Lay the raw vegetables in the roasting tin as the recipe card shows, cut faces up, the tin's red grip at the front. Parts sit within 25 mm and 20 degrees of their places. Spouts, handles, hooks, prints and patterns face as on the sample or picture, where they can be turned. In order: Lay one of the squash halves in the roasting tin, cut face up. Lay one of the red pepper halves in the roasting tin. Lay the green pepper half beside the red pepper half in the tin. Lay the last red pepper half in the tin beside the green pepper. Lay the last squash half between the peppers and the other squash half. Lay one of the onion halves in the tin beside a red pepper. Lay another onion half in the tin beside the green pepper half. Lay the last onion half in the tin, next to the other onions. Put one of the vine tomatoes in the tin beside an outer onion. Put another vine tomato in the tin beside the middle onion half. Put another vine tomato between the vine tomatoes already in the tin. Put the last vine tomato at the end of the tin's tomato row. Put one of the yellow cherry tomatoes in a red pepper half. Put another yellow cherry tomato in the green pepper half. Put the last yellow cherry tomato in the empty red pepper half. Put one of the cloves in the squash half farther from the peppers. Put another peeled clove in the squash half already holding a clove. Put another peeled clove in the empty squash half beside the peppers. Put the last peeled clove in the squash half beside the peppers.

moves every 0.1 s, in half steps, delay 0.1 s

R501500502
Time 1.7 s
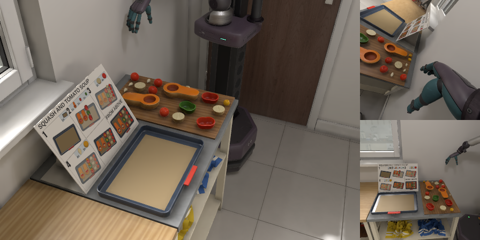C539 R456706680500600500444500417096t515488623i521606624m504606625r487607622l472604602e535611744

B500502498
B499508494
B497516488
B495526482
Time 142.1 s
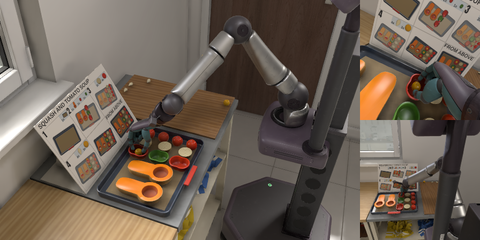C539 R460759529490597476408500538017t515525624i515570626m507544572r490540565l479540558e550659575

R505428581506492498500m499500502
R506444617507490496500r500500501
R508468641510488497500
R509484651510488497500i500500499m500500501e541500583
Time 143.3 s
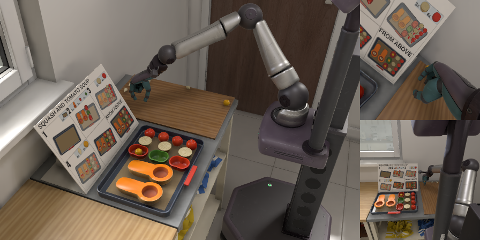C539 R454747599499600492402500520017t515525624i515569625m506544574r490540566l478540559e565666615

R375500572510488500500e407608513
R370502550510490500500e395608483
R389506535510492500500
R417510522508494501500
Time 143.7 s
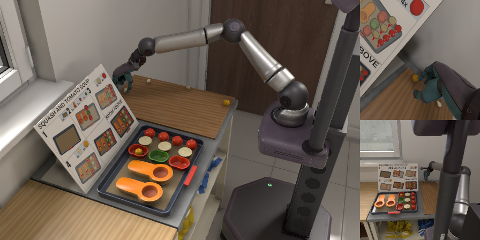C539 R435747609500600496401501514017t515525624i515569625m506544574r490540566l478540559e553680617

R451510512507496502500
R477504506
hold
R500498500
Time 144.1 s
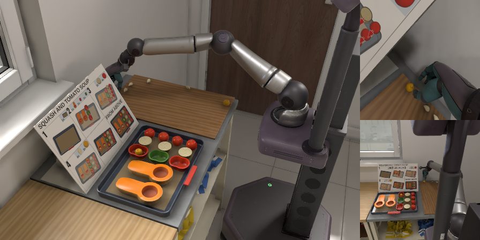C539 R426749612500600500401500512017t515525624i515569625m506544574r490540566l478540559e543691611

hold
hold
hold
R502514499t500495500i499505500
R502530499
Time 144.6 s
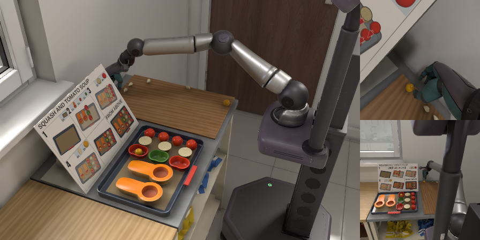C539 R426749612500600500401500512018t515524624i515570625m506544574r490540566l478540559e543691611

R502548499
R502554499i500501500
R503550500
R503538500
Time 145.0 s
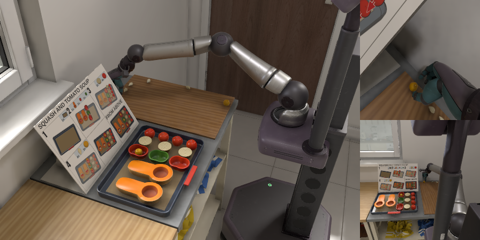C539 R426758612500600500401500512024t515520624i515574625m506544574r490540566l478540559e542694612

R503522500
hold
hold
hold
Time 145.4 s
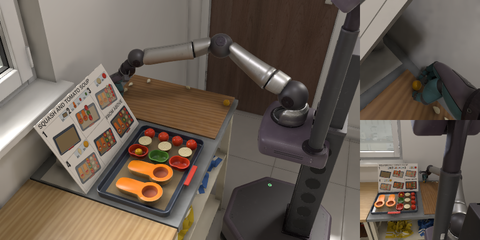C539 R426761612500600500401500512024t515520624i515574625m506544574r490540566l478540559e542695612

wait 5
Rt500506500i500496500
hold
Ri500496500
Rt500505500i500496500
Rt500504500i500496500
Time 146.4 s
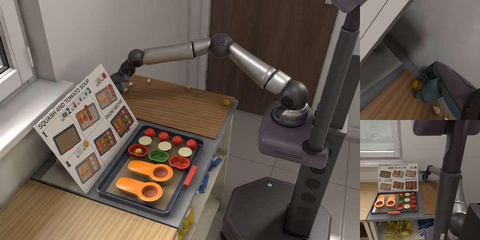C539 R426761612500600500401500512017t515525624i515570625m506544574r490540566l478540559e542695612

Rt500504500i500496500
Rt500504500i500496500
Rt500502500i500498500
Rt500502499i500498499m500500498r500500499l501500499
Rt500504499i500496499m500500497r500500498
R502490499l500500498
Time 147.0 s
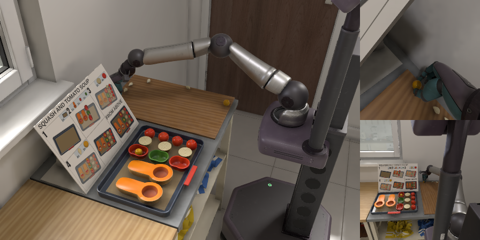C539 R426761612500600500401500512012t515529624i515567625m506544573r490540565l479540558e542695612

R503472497m500500498r500501498
R518448493e515474506
R546430483500504500500
R580430468500506500500
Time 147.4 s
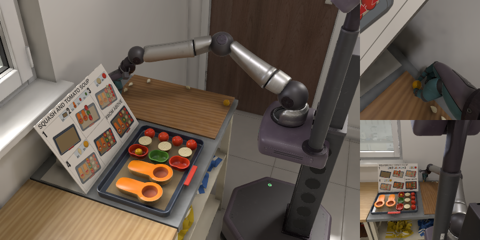C539 R427756611500600500401500512011t515529625i515567625m506544571r490541563l478540557e542693612

R608442449500510500500
R627464434499510498500e590380493
R632484421499512498500e586386475
R629494411499512498500e575396456
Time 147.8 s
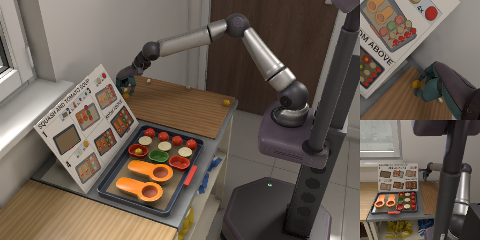C539 R445747602499600500402499517011t515529624i515567625m506544571r490541563l478540557e556674613

R622498399499512498500e564402436
R611500390499512498500e553414423
R601500380500512497500e541428414
R587500373500512497500e528442412
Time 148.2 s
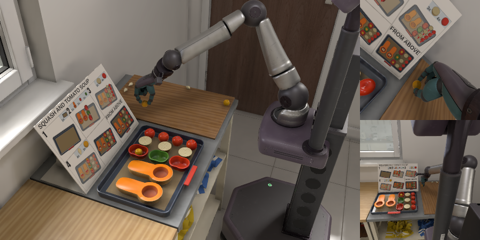C539 R465747585499600500403499525011t515529624i515567625m506544571r490541563l478540557e568656604

R574498363500512500500e516456416
R560498356500514500500
R548500354500514500500
R534500350499512498500
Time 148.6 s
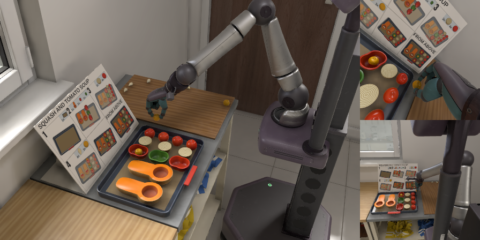C539 R478747558500600500406500533011t515529624i515567625m506544571r490541563l478540557e571646585

R521502347499512498500e453512440
R511506350499510498500e440524443
R503514360500510500500e430534441
R498522385500508500500
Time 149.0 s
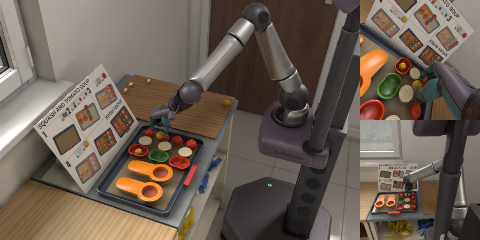C539 R480748532500600500408500539011t515529624i515567625m506544571r490541563l478540557e562649575

R496528420500506500500
R497526456500504500500
hold
hold
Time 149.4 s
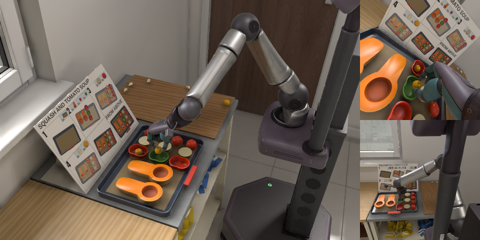C539 R480752521501600500409500542011t515529624i515567625m506544571r490541563l478540557e556653569

R503498500498500501500
hold
hold
hold
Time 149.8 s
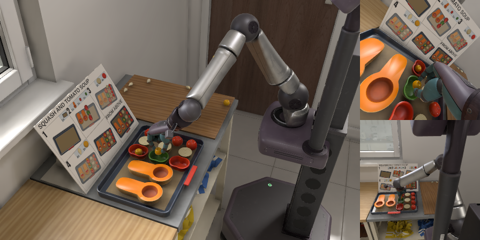C539 R480753521500600500409500542011t515529624i515567625m506544571r490541563l478540557e555654569

R501510502500496500500
R500522503500492500500
R501534504500492500500
R501538502
R503534500
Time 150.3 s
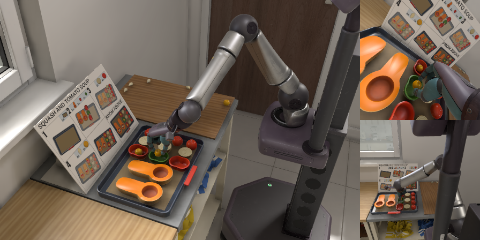C539 R479756521500600500408500539011t515529624i515567625m506544571r490541563l478540557e554655569

R503526500
hold
hold
hold
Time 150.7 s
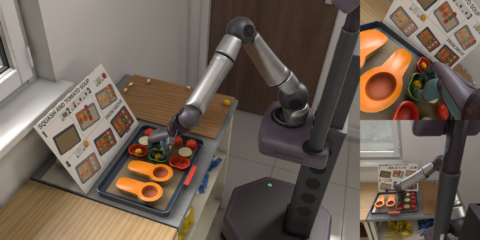C539 R479761521500600500408500538011t515529624i515567625m506544571r490541563l478540557e552656568

hold
Rt500502500i500498500
Rt500501500i500499500
Rt500498500i500502500
Rt500497500i500503500
hold
R503500500t500497500i500501500m500500501
Ri500499500m500500502r500500502l500500501
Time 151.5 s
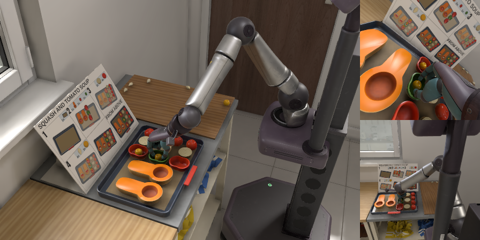C539 R479761521500600500408500538015t515527625i515569626m506544571r490541563l478540557e552656568

Ri500499500l500500502
R501490502m500500502
R501472502r500499501
R510450512500508500500r500499501l501500501
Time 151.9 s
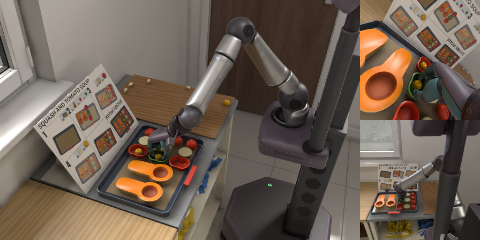C539 R479761521500600500408500538017t514525625i515569626m506544573r490541565l478540559e552656568

R528430534500522500500m500500501e546466514
R551430562500540500500e562456516
R576444588500556500500e575452516
R591466607500564500500e577454511
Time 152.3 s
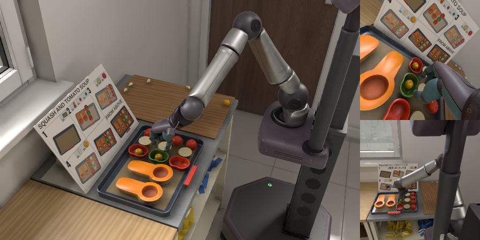C539 R483751526500600500412500548016t514525625i515569626m506544574r490540566l479539559e559651570

R599484616500568500500
R600494620502570499500
R600498620502570499500
R600500620502570499500
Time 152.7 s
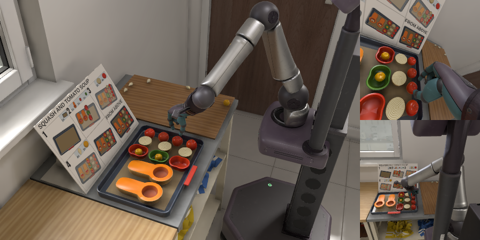C539 R501747547499600500441500581016t514525625i515569626m506544574r490540566l479539560e576642572

R600500620500570500500
R601500622500570497500
R600500620500570497500
R600500620500568497500
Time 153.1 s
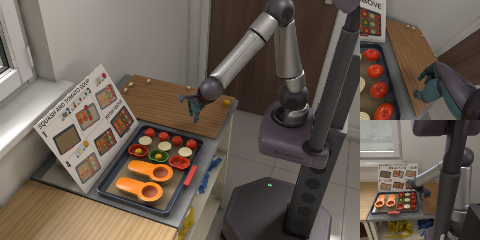C539 R517747567500600500478500598016t514525625i515569626m506544574r490540566l479539560e588638571

R601500622500570500500
R600498620500570500500
R600498620500570500500
R596500615502566499500
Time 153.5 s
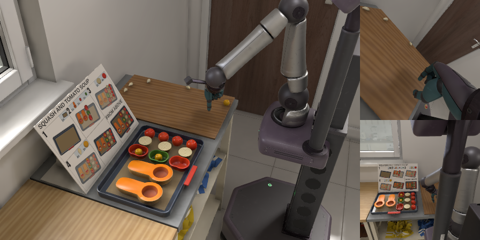C539 R532747585499600500515501599016t514525625i515569626m506544574r490540566l479539560e595636570

R592504608502562499500
R577508590502552499500
R558510566500540500500
R534510542500526500500
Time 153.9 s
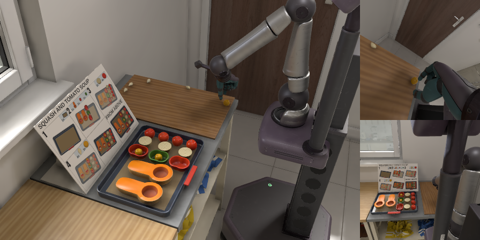C539 R549748605500600500553500585016t514525625i515569626m506544574r490540566l479539560e600635570

R517506520
hold
hold
hold
